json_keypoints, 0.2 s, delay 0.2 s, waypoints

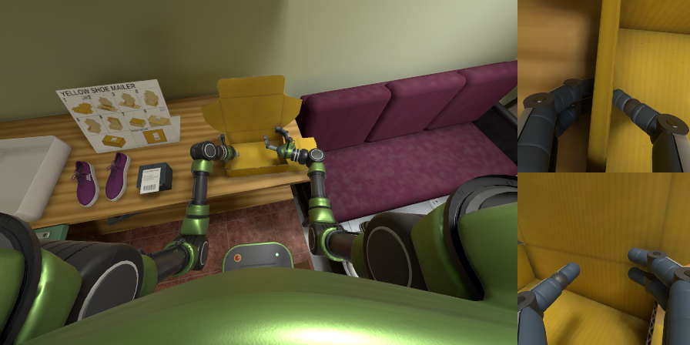R 664 -111 104, 87 50 -2, 50 -87 3, 52, tips 0 -35 145, 12 34 146, -12 34 147. L 605 112 29, 46 5 -89, 5 -100 -4, 11, tips 0 15 144, 12 -12 146, -12 -13 145. Base. Camera 120 -5 775, 45 -4 -89, -8 -100 0
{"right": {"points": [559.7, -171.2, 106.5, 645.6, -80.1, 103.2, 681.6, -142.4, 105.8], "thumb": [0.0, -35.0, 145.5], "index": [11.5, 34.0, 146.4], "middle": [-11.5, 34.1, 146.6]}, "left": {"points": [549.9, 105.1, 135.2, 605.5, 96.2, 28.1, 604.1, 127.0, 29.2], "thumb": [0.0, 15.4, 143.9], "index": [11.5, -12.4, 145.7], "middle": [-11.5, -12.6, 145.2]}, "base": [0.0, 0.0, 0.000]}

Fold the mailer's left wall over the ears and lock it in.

{"right": {"points": [558.3, -171.4, 95.1, 643.4, -79.4, 95.2, 680.1, -141.8, 95.7], "thumb": [0.0, -35.0, 145.4], "index": [11.5, 34.2, 146.1], "middle": [-11.5, 35.1, 146.9]}, "left": {"points": [539.6, 103.9, 125.1, 607.9, 96.5, 25.5, 606.3, 127.5, 26.9], "thumb": [0.0, 14.4, 143.9], "index": [11.5, -10.4, 144.7], "middle": [-11.5, -13.8, 144.9]}, "base": [0.0, -0.1, -0.001]}
